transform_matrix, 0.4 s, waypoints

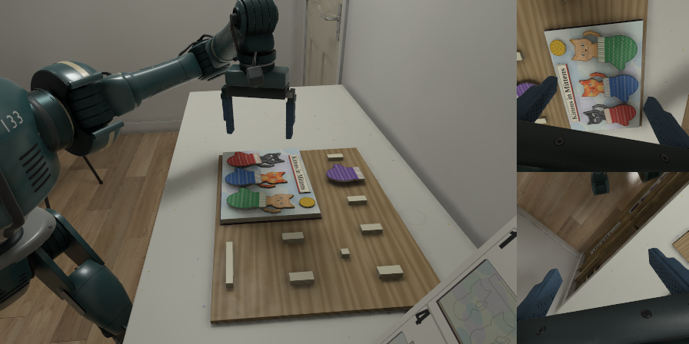R 312 -163 1133, 0 0 -100, 0 100 0, 110. L 364 381 982, 0 1 -100, -96 -28 0, 110. Base. Camera 708 -182 1290, -45 72 -53, 86 51 -3
right matrix: -1.000 0.000 0.000 0.312 0.000 1.000 -0.001 -0.163 0.000 -0.001 -1.000 1.133; gripper: 0.110
left matrix: 0.275 -0.961 0.003 0.364 -0.961 -0.275 0.006 0.381 -0.005 -0.005 -1.000 0.982; gripper: 0.110
base: 0.000 0.000 0.000

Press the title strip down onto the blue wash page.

right matrix: -1.000 0.000 0.000 0.312 0.000 1.000 -0.001 -0.163 0.000 -0.001 -1.000 1.134
left matrix: -0.164 -0.987 -0.002 0.385 -0.987 0.164 0.002 0.402 -0.002 0.002 -1.000 0.934
